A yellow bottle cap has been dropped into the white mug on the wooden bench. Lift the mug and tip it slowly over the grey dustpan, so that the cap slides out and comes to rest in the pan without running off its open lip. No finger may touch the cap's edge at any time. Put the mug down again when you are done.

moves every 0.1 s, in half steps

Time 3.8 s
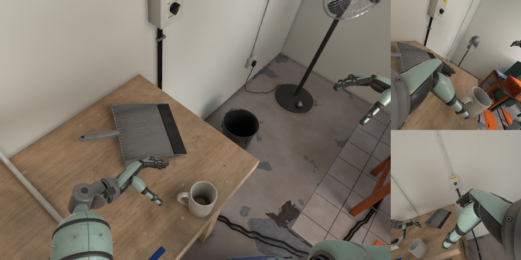C554 R618639380420554474459482589096t515488623i521606624m504606625r487607622e710685348 L496693339586550495494500400096t515512623i521394624m504394625r487393622e478660238

L521512494
L536524490
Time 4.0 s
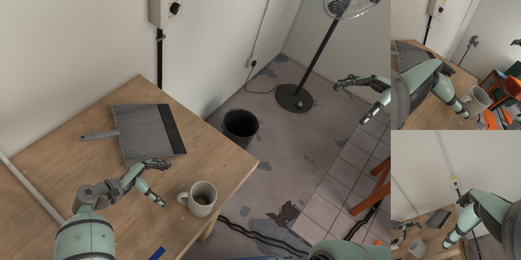C554 R618639380420554474459482589096t515488623i521606624m504606625r487607622e710685348 L498695339586550495494500400096t515512623i521394624m504394625r487393622e479660237

L549534487
L559540487
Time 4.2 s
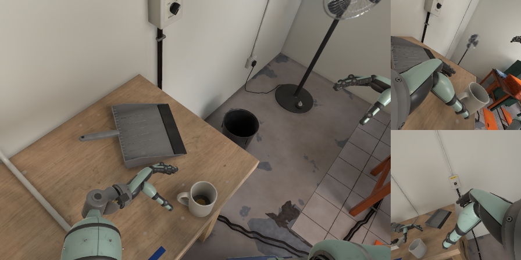C554 R618639380420554474459482589096t515488623i521606624m504606625r487607622e710685348 L504699337586550495494500400096t515512623i521394624m504394625r487393622e479661235

L562540486500500500500
L561540488
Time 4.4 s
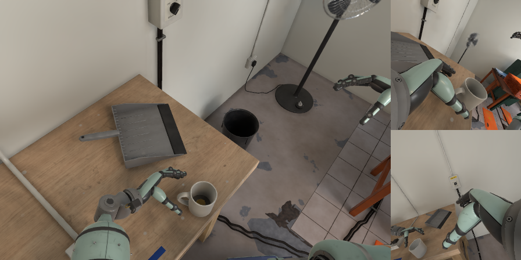C554 R618639380420554474459482589096t515488623i521606624m504606625r487607622e710685348 L511703336586550494493500400096t515512623i521394624m504394625r487393622e480661234

L558538488
L553532492
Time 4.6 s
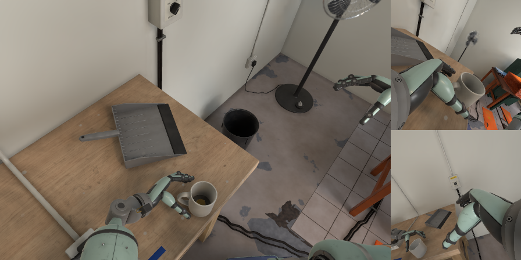C554 R618639380420554474459482589096t515488623i521606624m504606625r487607622e710685348 L517708335586550494493500400096t515512623i521394624m504394625r487393622e480661233

L546526492
L538522494
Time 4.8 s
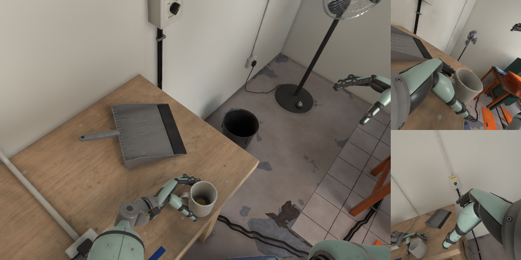C554 R618639380420554474459482589096t515488623i521606624m504606625r487607622e710685348 L522710335586550494493500400096t515512623i521394624m504394625r487393622e480661233

L531518497
L521510497
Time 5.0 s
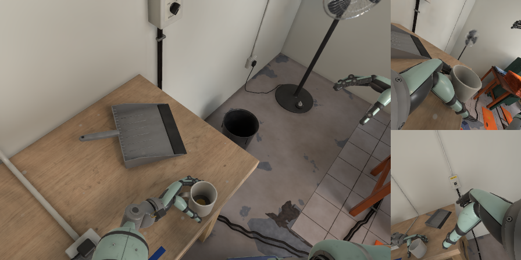C554 R618639380420554474459482589096t515488623i521606624m504606625r487607622e710685348 L524712335586550494493500400096t515512623i521394624m504394625r487393622e480661233

L512504496
hold
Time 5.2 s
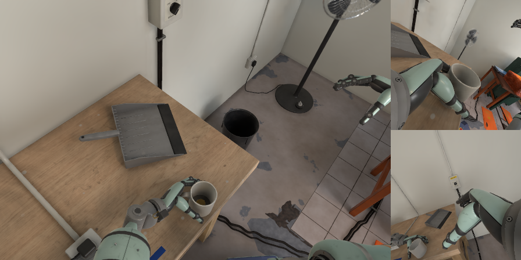C554 R618639380420554474459482589096t515488623i521606624m504606625r487607622e710685348 L526713335586550494493500400096t515512623i521394624m504394625r487393622e480661234

hold
hold
L499500497
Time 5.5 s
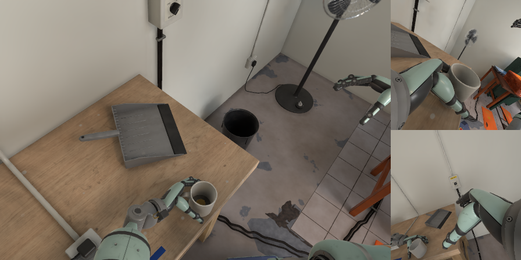C554 R618639380420554474459482589096t515488623i521606624m504606625r487607622e710685348 L526713334586550494493500400096t515512623i521394624m504394625r487393622e480661234

Lt500499501i500501501m500502500r500502500
Lt500495501i500505501m500505500r500505500
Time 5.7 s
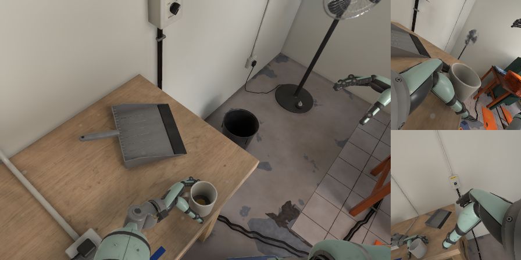C554 R618639380420554474459482589096t515488623i521606624m504606625r487607622e710685348 L526713334586550494493500400096t515512623i521395624m504394625r487393622e480661234

Lt500492501i500508501m500509500r500508500
Lt500490501i500510501m500510500r500510500
